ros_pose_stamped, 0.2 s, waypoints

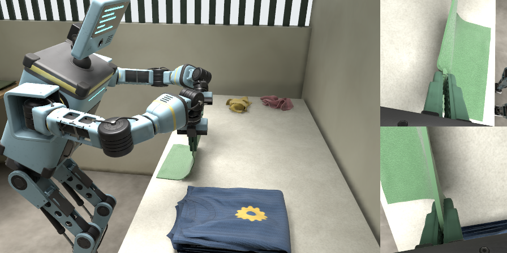R 584 -114 946, 3 13 -99, 100 1 3, 3. L 582 124 968, 2 -66 -75, -100 1 -4, 5. Base. Camera 710 -1223 1540, -11 90 -41, 99 13 0
right_pose: {position: {x: 0.5844, y: -0.1140, z: 0.9457}, orientation: {x: -0.702, y: -0.709, z: -0.057, w: 0.036}}
right_gripper: {position: 0.0033}
left_pose: {position: {x: 0.5817, y: 0.1243, z: 0.9682}, orientation: {x: 0.652, y: -0.669, z: 0.262, w: 0.241}}
left_gripper: {position: 0.0048}
base: {forward: 0.0000, left: 0.0000, turn_left: 0.000}

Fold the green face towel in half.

right_pose: {position: {x: 0.5954, y: -0.1160, z: 0.9360}, orientation: {x: -0.704, y: -0.707, z: -0.054, w: 0.039}}
right_gripper: {position: 0.0003}
left_pose: {position: {x: 0.5933, y: 0.1261, z: 0.9588}, orientation: {x: 0.656, y: -0.668, z: 0.253, w: 0.244}}
left_gripper: {position: 0.0000}
base: {forward: 0.0000, left: 0.0002, turn_left: 0.000}
